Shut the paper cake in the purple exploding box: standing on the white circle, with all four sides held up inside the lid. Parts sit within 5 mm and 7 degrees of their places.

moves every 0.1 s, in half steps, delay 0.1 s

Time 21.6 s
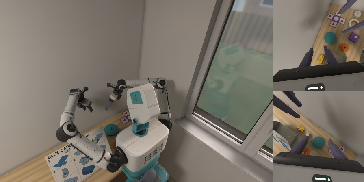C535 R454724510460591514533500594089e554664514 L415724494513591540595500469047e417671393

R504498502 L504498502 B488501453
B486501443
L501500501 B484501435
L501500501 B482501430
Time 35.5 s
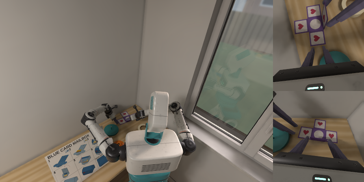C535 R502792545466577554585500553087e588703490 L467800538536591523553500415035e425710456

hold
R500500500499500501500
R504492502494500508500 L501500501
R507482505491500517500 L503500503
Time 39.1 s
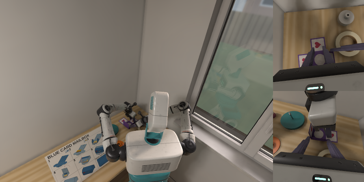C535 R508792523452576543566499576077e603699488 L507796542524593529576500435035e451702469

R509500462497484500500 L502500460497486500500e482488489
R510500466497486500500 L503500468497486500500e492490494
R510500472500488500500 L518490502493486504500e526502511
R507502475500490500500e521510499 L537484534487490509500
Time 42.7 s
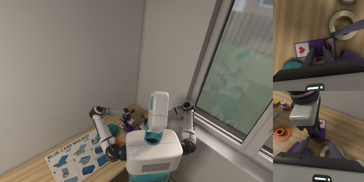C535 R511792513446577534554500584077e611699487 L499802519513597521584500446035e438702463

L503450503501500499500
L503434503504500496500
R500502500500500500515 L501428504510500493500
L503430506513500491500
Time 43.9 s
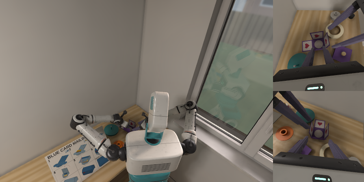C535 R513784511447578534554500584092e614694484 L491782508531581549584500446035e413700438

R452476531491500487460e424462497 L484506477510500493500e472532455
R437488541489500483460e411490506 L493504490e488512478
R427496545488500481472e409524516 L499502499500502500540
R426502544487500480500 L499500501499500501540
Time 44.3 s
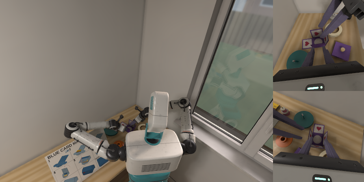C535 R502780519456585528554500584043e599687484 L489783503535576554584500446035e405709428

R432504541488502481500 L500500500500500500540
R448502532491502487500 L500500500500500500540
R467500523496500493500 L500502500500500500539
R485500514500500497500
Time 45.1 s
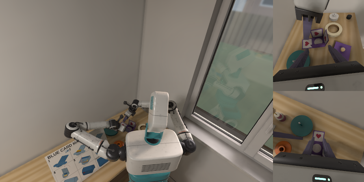C535 R488780527468593520554500584036e576699486 L489783503535577554584500446087e405709428

hold
R501500501 L501500501
R503500503 L503500503 B500500502
R504500504 L503500503500502500500 B499500505
R505500506499502499500 L504498504 B499500508
R508500506 L505498506500502500500 B498500510
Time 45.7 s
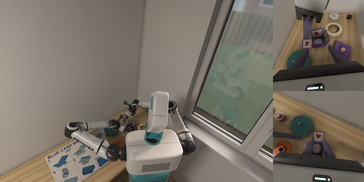C535 R487780528468593520553500585036e576699487 L488783503535577554584500446087e405708428

R512500508500502500500 L511500509500502500500 B498500512
R518500511500504500500 L515500511500504500500 B498500514
R519500512500506500500 L518500513500504500500 B497500516
R522500515500506500500 L518500516500506500500 B497500518
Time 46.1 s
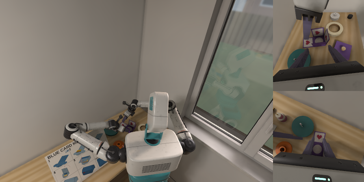C535 R485780527468593519552500585036e575699488 L487783503534577555585500447087e405708425

R526498517500506500500 L522500515500506500500 B497500520
R530500518500506500500 L525500518500506500500 B497500521
R533502521500508500500 L526500519500508500500 B496500521
R537500523500508500500 L527498521500508500500 B496500522
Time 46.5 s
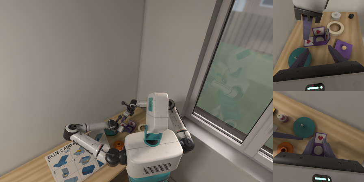C535 R483780526468593519551500586036e573698489 L485783502533577555586500449087e406707421

R539500521500508500500 L530500521500508500500e521488535 B496500523
R537500523500508500500 L532500523500508500500 B496500523
R537500523500508500500 L530500524501508499500 B496500523
R540500523500510500500 L532500523501510499500 B497500523
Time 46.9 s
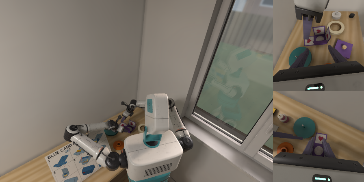C535 R482780525468593519551500586036e573697491 L484783501532577555586500449087e409705418

R540500523500510500500 L532500523500510500500 B497500522
R539500524500508500500 L533500524500508500500 B497500520
R539500521500508500500 L533500521500508500500 B497500519
R537500520500508500500 L530498518500508500500e517494528 B497500518
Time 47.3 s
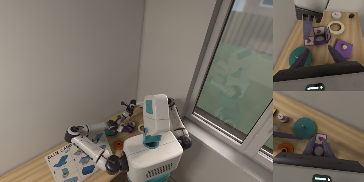C535 R482780526467593519551500586036e573696494 L484783502533577555586500449087e412704415

R535500520500508500500 L528500518500508500500e520490528 B497500516
R532500517500506500500 L525500518500506500500 B497500514
R529500514500506500500 L522500515500506500500 B498499512
R525500512500506500500 L519500512500506500500 B498499510
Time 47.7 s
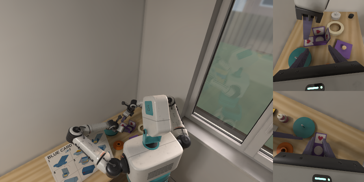C535 R483780526467593519551500586036e575695495 L485783502533577555586500449087e415703414

R522500512500504497500e511490498 L518500511500504500500 B499500508
R517500509500504497500 L514500509500504500500 B499501505
R511500506500504500500 L511500506 B500500503
R513500505 L510500505501502499500
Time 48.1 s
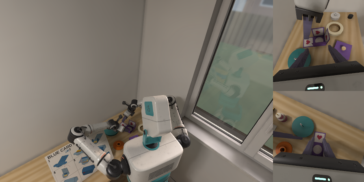C535 R485780527468593520552500585036e575693496 L486783503534577554585500448087e417703414

R513500505500502500500 L510498505
R508500503 L506500503500502500500
hold
hold
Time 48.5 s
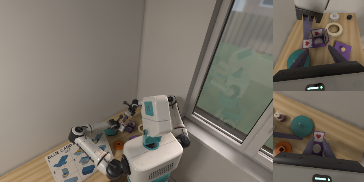C535 R487780528468593520554500584036e577693496 L488783503535577554584500446087e418704415

R497502503 L503504503
R481508512497500497500 L511524517
R465518524495500491500 L521544532
R452526533493500490500 L519542529
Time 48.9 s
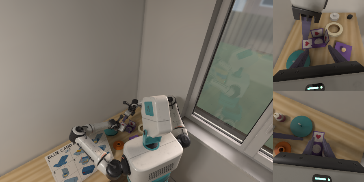C535 R486781529469593519554500584036e575694496 L489785505535577554584500446087e419705417

R448530535493500490500 L511526517
R455534528495502491500 L504510507
R465536521496502493500
R478530515499500496500 L501500501
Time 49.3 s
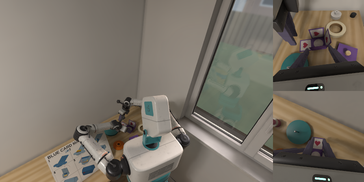C535 R475788535477596514554501584036e557706494 L492792509535577554584500446087e422709422

R488520508500500497500
R496510504
hold
hold
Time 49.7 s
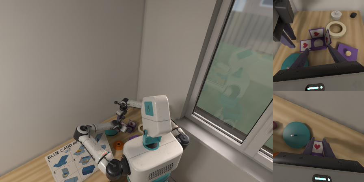C535 R472792537480597513554500584036e550713492 L492792510535577554584500446087e422709423

L500500500500500500488
hold
hold
hold
hold
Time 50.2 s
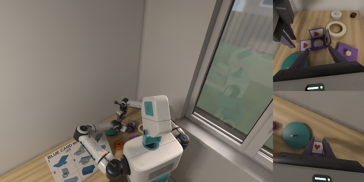C535 R472792537480597513554500584036e550712492 L492792510535577554584500446083e422709423

hold
L500500497503500503500
L506496495508500514500
L513492491514500527500
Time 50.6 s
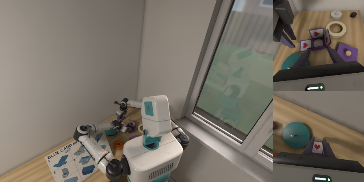C535 R472792537480597513554500584036e550712492 L492792509533576556584503446076e422709423

L517492489519502532500
L516492491521500532500
L517494489521500532500e530502530
L517496489519500529500
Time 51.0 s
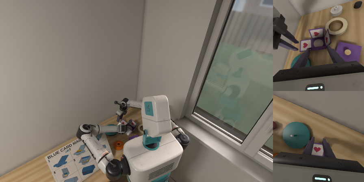C535 R472792537480597513554500584036e550712492 L496789507515573567580530449076e425710426

R506500497 L510498493511500517500
R509500495
R510496493 L500500500499500501500
R510492493 L499502501496500498500
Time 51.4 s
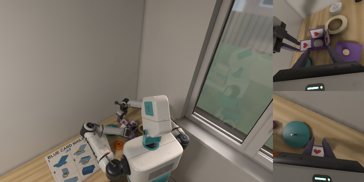C535 R473792537480597513554500584036e551711493 L498789506507569572577542451076e430710430

R512488492 L491504505491500487500
R517484489 L486508508484500474500
R535478479 L480510511480500469500
R554476467 L481512512480500469500e478490476
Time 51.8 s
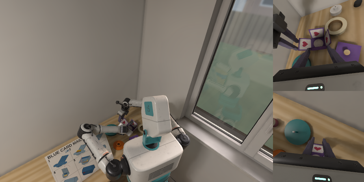C535 R477789534479597514554500584036e556707494 L496789507518574565581527448076e427709427

R564492460 L483514511480500469500
R567512457 L484512509483498472500
R563526459 L488508508489498485500
R555532463e545482502
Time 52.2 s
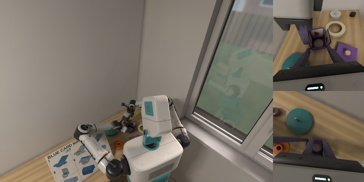C535 R491789526479597514554500584036e571698497 L492792509535576554584500446076e423707423

R542544472e528500504
R529554481e522528512 L499502501500498500500
R516548488e514532512
R510532493
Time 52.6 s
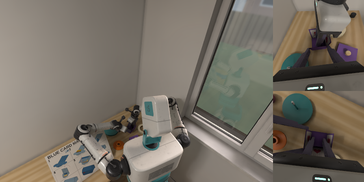C535 R499798520479597513554500584036e579699498 L492792509535576554584500446076e423707423

R503516497
R501504499
R497478500
R496452501
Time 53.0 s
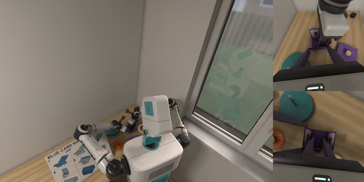C535 R500801520480597513554500584036e579701499 L492792510535576554584500446076e423708423

R497434503504500504500
R497428503507500510500
R496432504508500514500
R496442504509500516500
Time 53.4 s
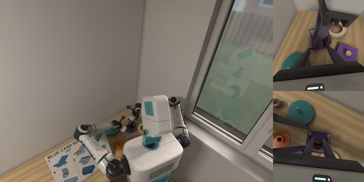C535 R499786520474595517554500584036e584695498 L492792510535576554584500446076e423708423

R496466501
R499488501
R499500501500500500500
hold
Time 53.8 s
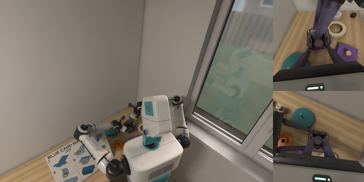C535 R498780521469593520554500584036e589692496 L492792510535576554584500446076e423708423

hold
hold
L496502498
L490502498
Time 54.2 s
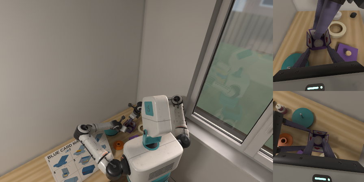C535 R498780521469593520554500584036e589692496 L492792510535576554584500446076e423708423

L489502500
L489500500500500500515
hold
hold
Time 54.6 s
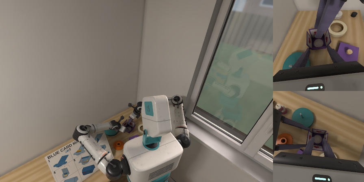C535 R498780521469593520554500584036e589692496 L490792509535576555584500446076e421708422

hold
hold
L500500500
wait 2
L499498499
L495484491
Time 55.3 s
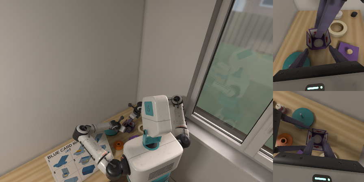C535 R498780521469593520554500584036e589692496 L490792509535576554584500446091e421708421

R502500496500498500514 L486464485500502503500
R514498471500492500500 L471444480500504508500e490452468
R525498442500486500500e532482490 L456430478502504514468
R536498418500478500500e543480488 L451418482502508517500
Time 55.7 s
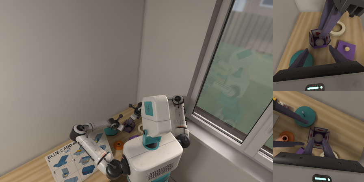C535 R500780516468593519551500586044e591691496 L485782506532578554583504445091e419702417

R540500408500472500500e550486489 L449412489501510518500
R540510411500472500500 L449410498499510517500
R539520418500472500500 L448414499498512515500
R533532429499472499500 L441424498495514515500
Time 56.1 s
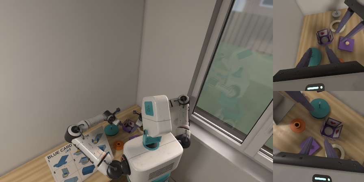C535 R509781497465593513532499595050e600688494 L473763504526581553578515439059e417693407

R525538442497474500500e525538510 L431436496494514514500
R517534460497480500500e518538511 L421454494494516511500
R512522475500488500500e511522506 L413468494494518511500
R505510487 L407480491493518510500
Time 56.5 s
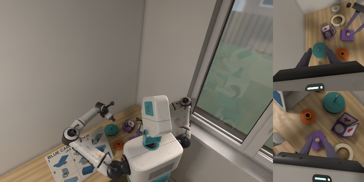C535 R514788486463593506516500599050e606694495 L457750503524585546568519430059e414692402

L408490489493518510500
L417500490491518508500
L427508491490518507500
L444524492491520505500
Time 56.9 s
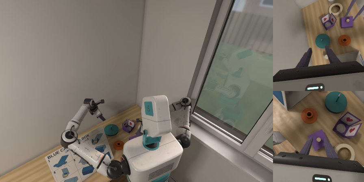C535 R515789485463593506515500599050e606695495 L438749500525589537557518420059e412695400

L459542494493520504500
L473558495491518502500
L482570492490518501500
L486578488490518501500
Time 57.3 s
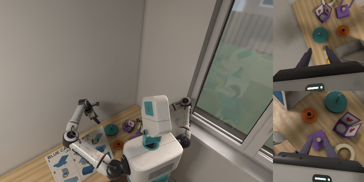C535 R514789485463593506515500599050e606695495 L430759499528592527544513411059e412700404

L489580483489520500500e504530519
L492582477490520498500e502530517
L495580472490518495500
L500574465492516494500
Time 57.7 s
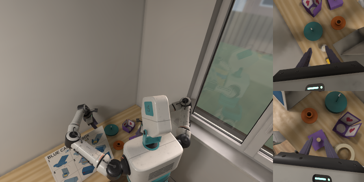C535 R515789485463593506515500599050e606695495 L428777494533593516530505405059e413707409

L504560463493514493500
L505534476496508496500
L502510493
hold
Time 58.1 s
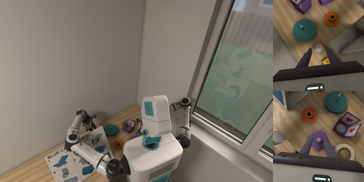C535 R514789485463593506515500599050e606695495 L429787488537592509522500402059e411714408

hold
L506516503500500500492
L511532506
L513540505
L510536505
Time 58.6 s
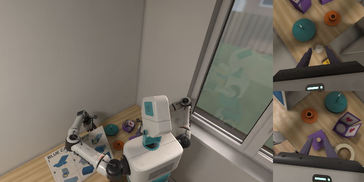C535 R515789485463593506515500599050e606695495 L430791489537592509522500402051e412716409

L507528502
L501518501
L500508500
hold
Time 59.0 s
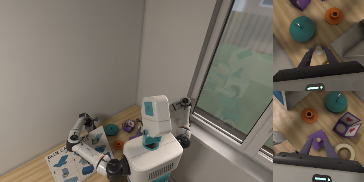C535 R514789485463593506515500599050e606695495 L431797490537592509522500402051e412719410

L500500500500500500477
hold
hold
hold
hold
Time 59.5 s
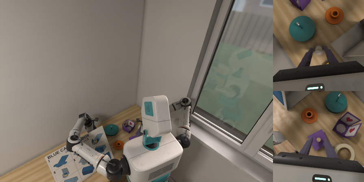C535 R514789485463593506515500599050e606695495 L431797490537592509522500402045e412719410

hold
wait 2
L501482499
L503462503
L511444520500498500500
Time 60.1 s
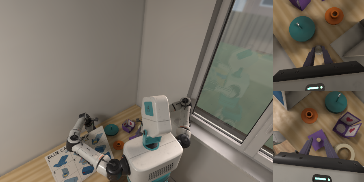C535 R514789485463593506515500599050e606695495 L431796490537592509522500402029e412718410

L520434539500496500500
L532428547499494501500e529464541
L543428547499492501500e532462538
L555436547500490500500e533468535
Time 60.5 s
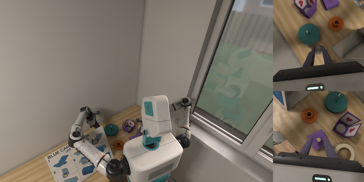C535 R514789485463593506515500599050e606695495 L436782496537592509525500403029e416712415

L563448548501490499500e533474532
L573464547501488499500
L582478544500488500500
L587488542500488500500
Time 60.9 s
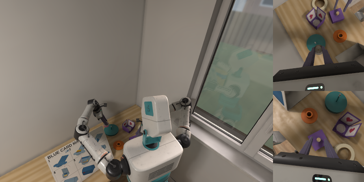C535 R514789485463593506515500599050e606695495 L449770507536592513532500405029e423706423

L589490540500488500500
L588492536500488500500
L588494533501486499500
L587498529501486499500
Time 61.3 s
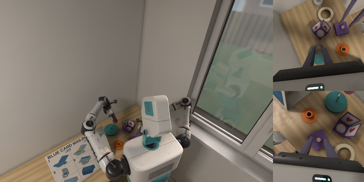C535 R514789485463593506515500599050e606695495 L469768516535593515541499409029e433704431

L584502526500488500500e544490524
L577508521501488501500e542488521
L569514518503488500500e535494520
L559520511501490499500
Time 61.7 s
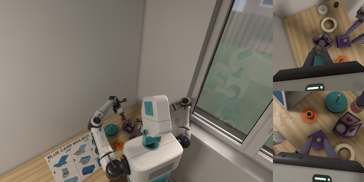C535 R515789485463593506515500599050e606695495 L487769521533593519550500413029e442702437

L548526505500490500500
L530528497500492500500
L514524492
L505514493501498499500
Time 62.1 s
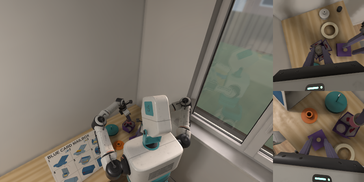C535 R515789485463593506515500599050e606695495 L498774522531593521556500417029e447702440

hold
hold
hold
L497530500
